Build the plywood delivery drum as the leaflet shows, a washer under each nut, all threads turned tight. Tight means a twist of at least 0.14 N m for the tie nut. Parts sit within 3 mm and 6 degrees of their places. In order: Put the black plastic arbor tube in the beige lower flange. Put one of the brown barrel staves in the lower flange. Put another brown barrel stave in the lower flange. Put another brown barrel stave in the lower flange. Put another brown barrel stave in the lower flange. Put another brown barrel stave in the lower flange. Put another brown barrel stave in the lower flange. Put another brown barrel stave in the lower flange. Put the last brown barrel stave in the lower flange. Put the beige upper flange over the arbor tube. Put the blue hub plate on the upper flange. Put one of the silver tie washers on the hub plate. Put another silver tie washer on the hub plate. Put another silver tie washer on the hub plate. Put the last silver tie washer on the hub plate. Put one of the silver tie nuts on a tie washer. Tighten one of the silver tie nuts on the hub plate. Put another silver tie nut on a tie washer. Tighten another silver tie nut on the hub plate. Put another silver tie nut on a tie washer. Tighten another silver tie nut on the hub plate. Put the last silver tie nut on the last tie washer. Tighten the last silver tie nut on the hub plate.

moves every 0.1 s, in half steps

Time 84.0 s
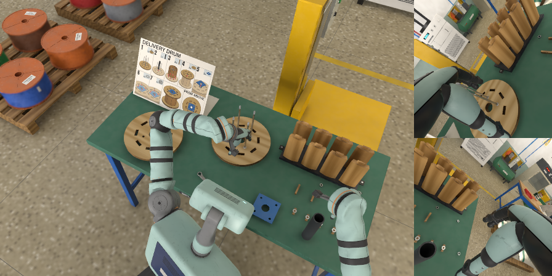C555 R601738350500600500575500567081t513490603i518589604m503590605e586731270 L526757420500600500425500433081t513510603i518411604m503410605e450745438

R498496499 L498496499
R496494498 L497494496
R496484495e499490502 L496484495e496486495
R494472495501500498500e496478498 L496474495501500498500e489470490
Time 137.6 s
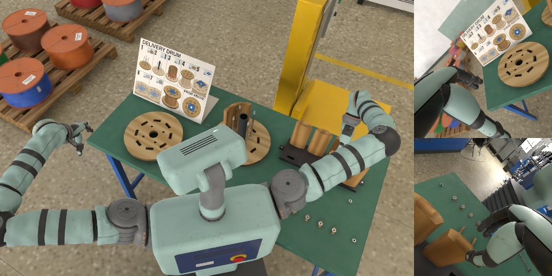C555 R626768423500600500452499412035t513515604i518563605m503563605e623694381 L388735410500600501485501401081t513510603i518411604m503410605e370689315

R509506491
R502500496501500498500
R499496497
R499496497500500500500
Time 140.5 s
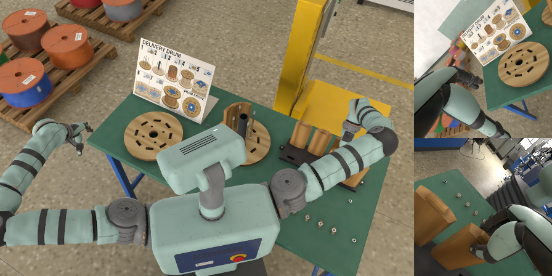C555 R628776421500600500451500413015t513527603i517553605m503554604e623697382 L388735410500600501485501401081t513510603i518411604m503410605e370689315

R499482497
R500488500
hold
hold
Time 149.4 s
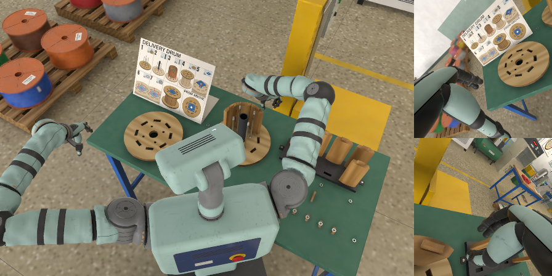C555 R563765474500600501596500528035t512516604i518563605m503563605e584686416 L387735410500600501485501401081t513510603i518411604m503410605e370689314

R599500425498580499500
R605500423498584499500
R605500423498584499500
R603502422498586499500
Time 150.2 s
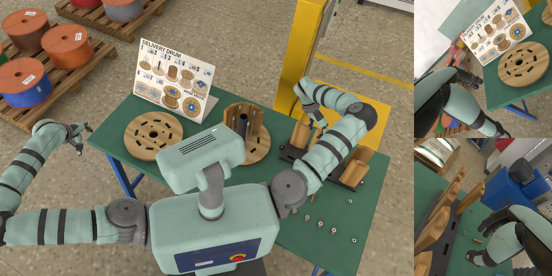C555 R607766440499600501555501417035t512516604i518563605m503563605e611690397 L388735410500600501485501401081t513510603i518411604m503410605e370689314

R603500422498582499500
R600500423498582499500
R596500426498580499500
R592500430498576499500
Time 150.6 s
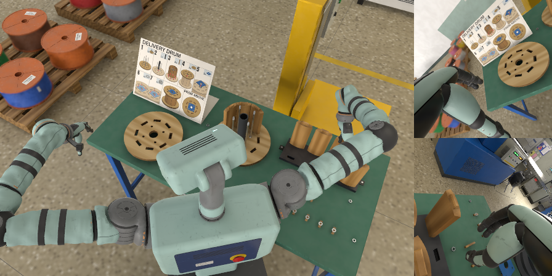C555 R630767424499600500495500400035t512516604i518563605m503563605e622693382 L388735410500600501485501401081t513510603i518411604m503410605e370689315

R578500439499566497500
R560500452501554498500
R542504466500538500500
R524508479498520499500
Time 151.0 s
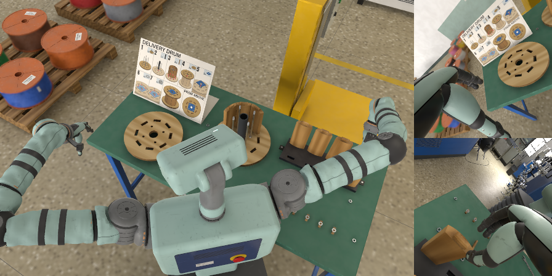C555 R644768413499600500454500411035t512516604i518563605m503563605e625695375 L388735410500600501485501401081t513510603i518411604m503410605e370689315

R513506489
R505502496501500498500
R499498497
hold
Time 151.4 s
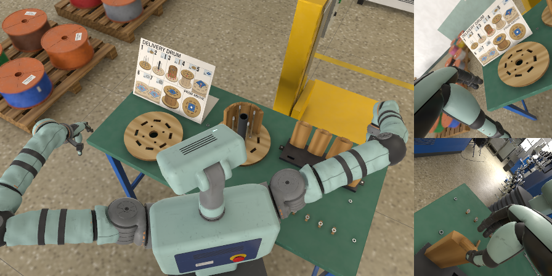C555 R646769412500600500451500413035t512516604i518563605m503563605e625695375 L388735410500600501485501401081t513510603i518411604m503410605e370689315

hold
hold
hold
R496496498
hold
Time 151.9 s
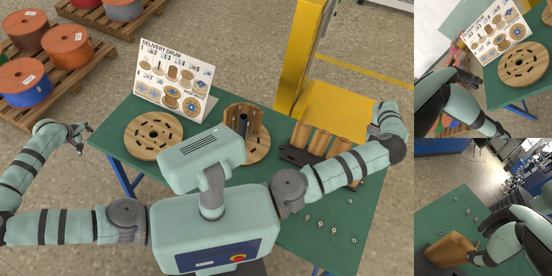C555 R645769411500600500451500413035t512516604i518563605m503563605e625695375 L388735410500600501485501401081t513510603i518411604m503410605e370689315

hold
hold
R497522501
R496544500
R497546501
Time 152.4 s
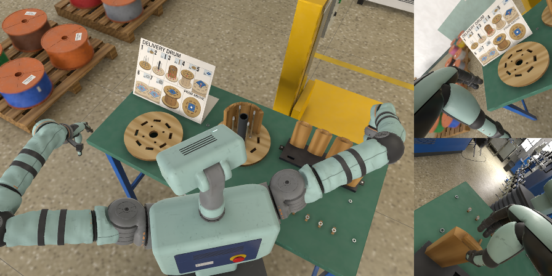C555 R645773412500600500451500413035t512516604i518563605m503563605e625697378 L388735410500600501485501401081t513510603i518411604m503410605e370689315

R498538499
R499522497
hold
hold
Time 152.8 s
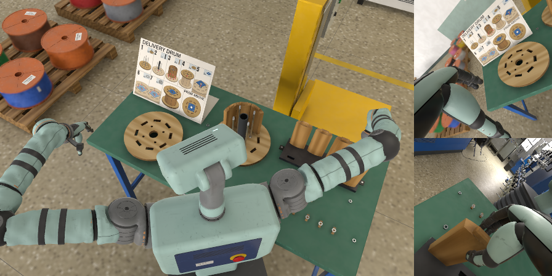C555 R645780412500600500451500413035t512516604i518563605m503563605e624699380 L388735410500600501485500401081t513510603i518411604m503410605e370689315

Rt500503500i500497500m500498500
Rt500509500i500492500m500492500
Rt500512500i500488500m500489500
Rt500508500i500491500
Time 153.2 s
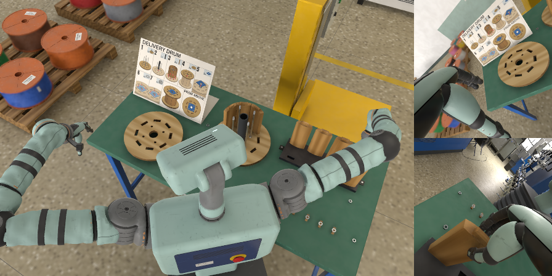C555 R645780412500600500451500413025t512521604i518558605m503558605e624699380 L388735410500600501485501401081t513510603i518411604m503410605e370689315

Rt501505499i500496499m500499500
Rt501511496i500493497m501499499
Rt502519493i499489496m501497498
Ri499488496m500495498
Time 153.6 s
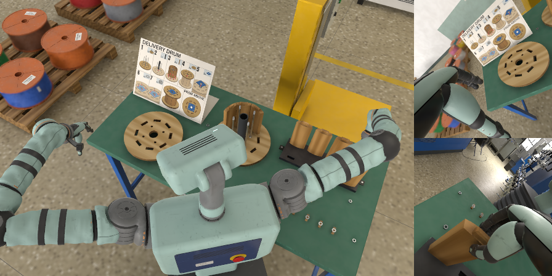C555 R645780412500600500451500413015t512526604i518554605m504554605e624699380 L388735410500600501485501401081t513510603i518411604m503410605e370689315

R499494497i499487496m500494498
R499488497
R498482499
R498476499t502517494
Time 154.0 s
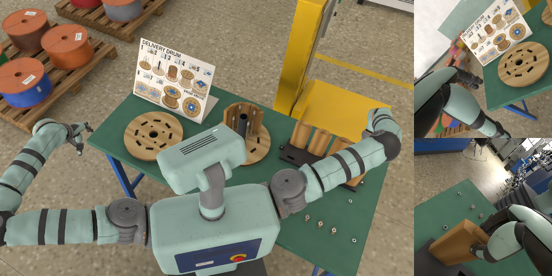C555 R645779412500600500451500413015t512526604i517554605m503553605e624698380 L388735410500600501485501401081t513510603i518411604m503410605e370689315

R499474497
R499476497
R499482497
R499490497
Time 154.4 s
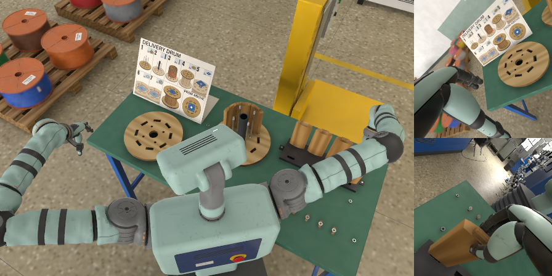C555 R645774412500600500451500413015t512526604i517554605m503553605e625697378 L388735410500600501485501401081t513510603i518411604m503410605e370689315

hold
R499496497
hold
R496496500500498500500
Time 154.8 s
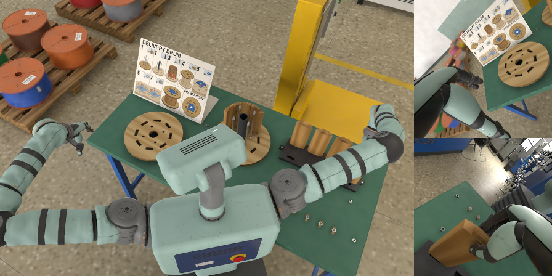C555 R645774412500600500451500413015t512526604i517554605m503553605e625697377 L388735410500600501485501401081t513510603i518411604m503410605e370689315

R477496510500484500500
R454496524500468500500
R434494536500458500500
R424494542500454500500
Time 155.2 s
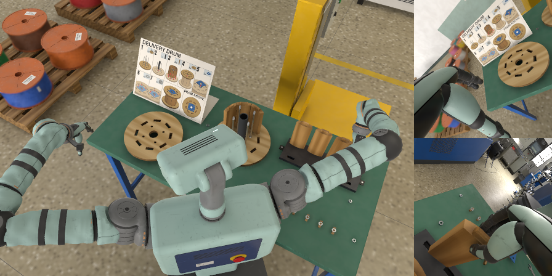C555 R636774417500600500471500404015t512526604i517554605m503553605e623696380 L388735410500600501485501401081t513510603i518411604m503410605e370689315

R422496543500452500500
R422496543501450503500
R422496543501450503500
R422496543500450500500
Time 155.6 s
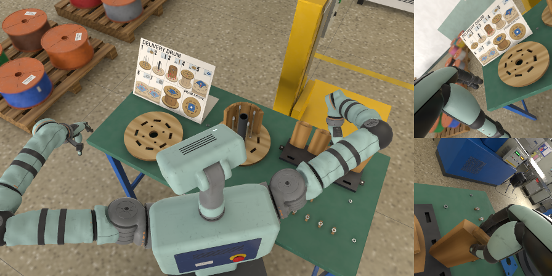C555 R618774428500600500509500400015t512526604i517554605m503553605e619695389 L388735410500600500485500401081t513510603i518411604m503410605e370689315

R424496544500450500500
R424496544500450500500
R422496543502450501500
R422496543501450503500
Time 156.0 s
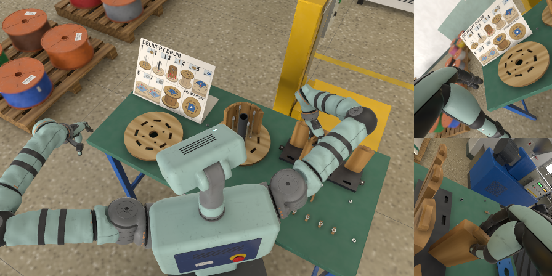C555 R601774438500600500547500412015t512526604i517553605m503553605e610694400 L388735410500600501485500401081t513510603i518411604m503410605e370689315

R424496544499450502500
R425498545500448500500
R425498545502448501500
R424496547502450501500
